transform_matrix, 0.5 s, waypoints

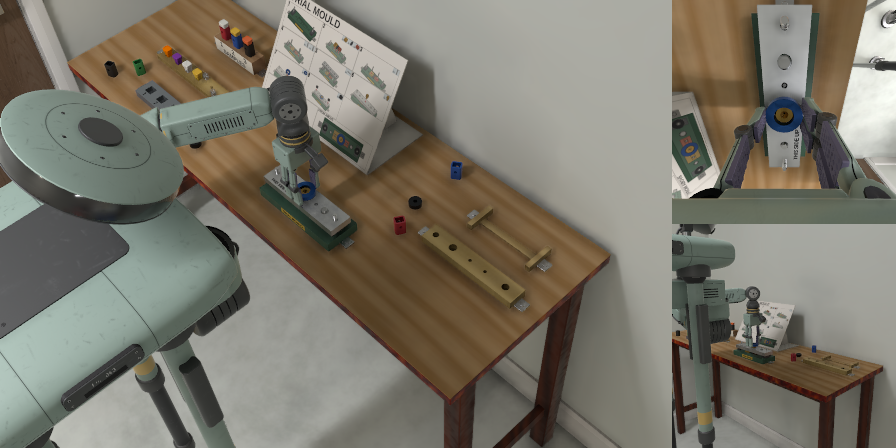R 579 186 81, 0 -1 -100, -100 1 0, 43. Base. Camera -108 -880 1437, 37 53 -76, 75 -66 -9
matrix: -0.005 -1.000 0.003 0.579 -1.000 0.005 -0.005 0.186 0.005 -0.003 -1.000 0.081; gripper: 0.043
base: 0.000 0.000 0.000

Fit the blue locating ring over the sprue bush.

matrix: -0.004 -1.000 0.007 0.579 -1.000 0.004 -0.002 0.186 0.002 -0.008 -1.000 0.070; gripper: 0.034
